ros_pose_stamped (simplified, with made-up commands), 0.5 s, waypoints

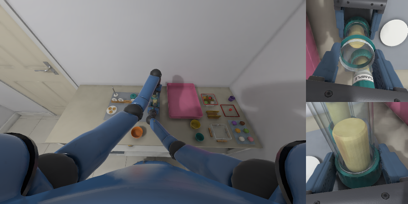R 657 -1 32, 93 -13 -35, -14 -99 1, 68. L 657 -2 156, 0 0 -100, 25 97 0, 52. Base. Camera 103 2 834, 58 2 -81, 3 -100 0
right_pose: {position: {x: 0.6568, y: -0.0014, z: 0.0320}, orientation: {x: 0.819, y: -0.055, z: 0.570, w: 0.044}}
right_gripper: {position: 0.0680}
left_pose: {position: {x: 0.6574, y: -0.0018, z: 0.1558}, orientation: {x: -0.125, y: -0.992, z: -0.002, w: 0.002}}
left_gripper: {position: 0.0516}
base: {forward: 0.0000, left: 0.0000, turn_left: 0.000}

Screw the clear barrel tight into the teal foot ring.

right_pose: {position: {x: 0.6565, y: -0.0013, z: 0.0317}, orientation: {x: 0.819, y: -0.058, z: 0.570, w: 0.040}}
right_gripper: {position: 0.0581}
left_pose: {position: {x: 0.6579, y: -0.0026, z: 0.1552}, orientation: {x: -0.628, y: -0.778, z: 0.001, w: -0.001}}
left_gripper: {position: 0.0419}
